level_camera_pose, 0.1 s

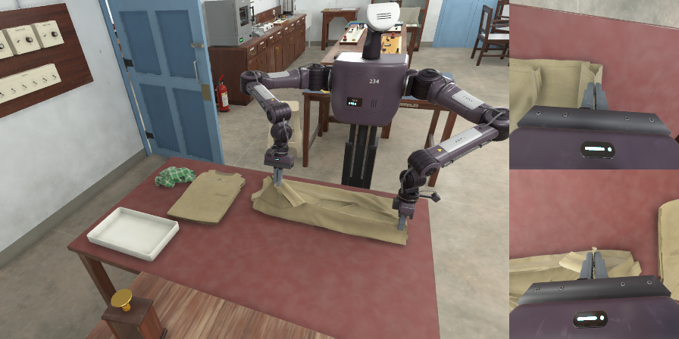R 42 728 996, -11 96 -27, -91 1 41, 4. L 501 856 846, -5 99 -12, -38 -13 -92, 2. Base. Camera 932, -4 55 83, 100 7 0
R511682499489596473409501541004 L625714461495599488462487408002 B500500500

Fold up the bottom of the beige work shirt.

R511682499489596473409501541000 L625714462495599488462487408000
